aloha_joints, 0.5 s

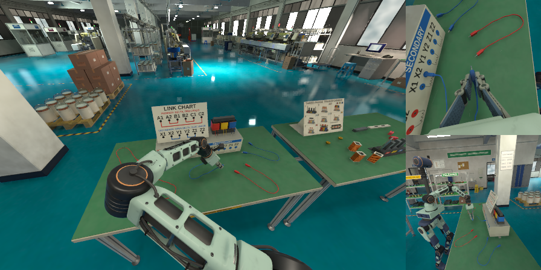R joints -74 74 -71 105 58 42 40, 552 91 100, 30 -42 -86, -81 -58 0, 12. Torso joints 402. Base. Camera 6 143 752, 79 7 -61, 9 -100 0
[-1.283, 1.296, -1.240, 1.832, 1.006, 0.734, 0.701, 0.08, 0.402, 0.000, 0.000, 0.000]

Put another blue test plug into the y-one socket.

[-0.942, 0.925, -0.824, 1.936, 1.230, 0.234, -0.295, 0.00, 0.403, 0.000, 0.000, 0.000]
